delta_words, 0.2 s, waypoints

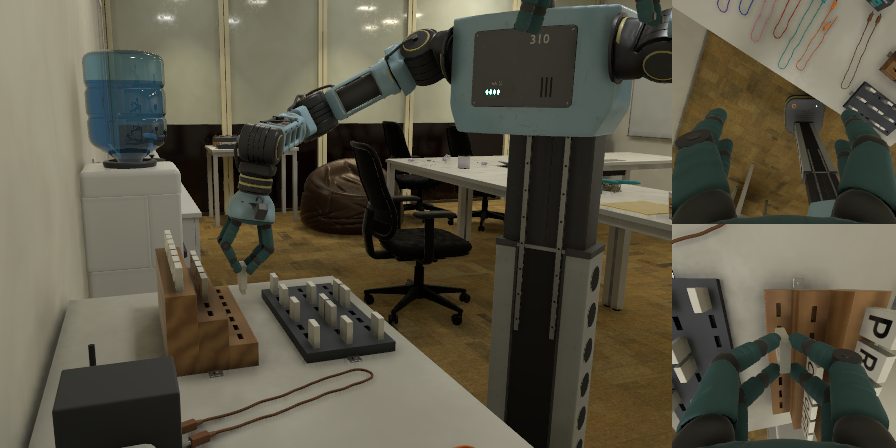R -169 294 1048, -17 98 -6, -93 -18 -32, 6, tips 19 -10 130, 19 12 130, -19 12 130, -19 -11 130. L 280 -93 698, 0 100 0, -77 0 64, 112, tips 19 66 131, 19 -66 131, -19 -66 131, -19 66 131. Base. Camera 468, 0 20 98, 100 -1 0

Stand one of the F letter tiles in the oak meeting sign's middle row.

R left 65 down 14 near 1 tipaway 0 close 6t500513494i500479490m500479490r500520490 L right 0 B500500500
